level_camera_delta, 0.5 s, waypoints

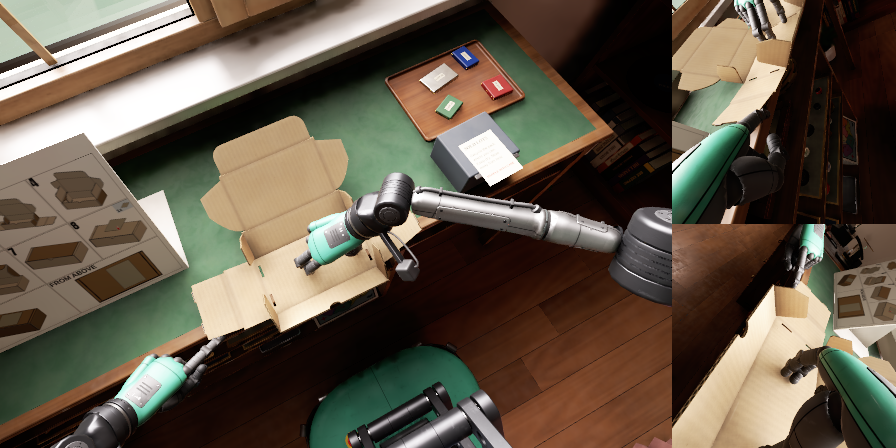R -40 679 194, -5 99 11, -93 -1 -37, 80, tips 16 -1 124, 23 94 125, 6 93 125, -10 40 65, -21 40 58. L -297 705 -28, 0 100 0, -49 0 -87, 0, tips 32 -83 88, 28 -142 98, 6 -40 64, -10 -38 59, -21 -38 54. Base. Camera 1476, -4 93 36, 100 5 0

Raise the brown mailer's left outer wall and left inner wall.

R503510500499499500496t500503500i501498501m500500500r500501500l500500499 L509429534491526505500t500500500i495495493m500500500r500499500l500500500 B500500500
